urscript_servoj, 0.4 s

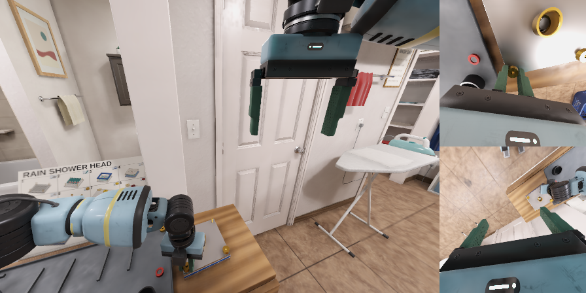R joints 154 21 -87 76 -52 115 -115, 419 -106 487, 0 0 -100, 0 100 0, 110. L joints 110 30 -102 105 86 -78 -108, 458 113 46, 0 0 -100, -5 -100 0, 20. Torso joints 452. Base. Camera 180 3 545, 93 3 -36, 3 -100 0
servoj([2.6917, 0.3645, -1.5231, 1.3330, -0.9135, 2.0021, -2.0061]) # right
rq_move(0) # right
servoj([1.9216, 0.5306, -1.7732, 1.8271, 1.5002, -1.3698, -1.8912]) # left
rq_move(208) # left
set_torso([0.452])
set_base([0.000, 0.000, 0.0000])

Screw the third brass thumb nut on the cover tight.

servoj([1.9216, 0.5308, -1.7732, 1.8275, 1.5001, -1.3698, -1.9011]) # left
rq_move(173) # left
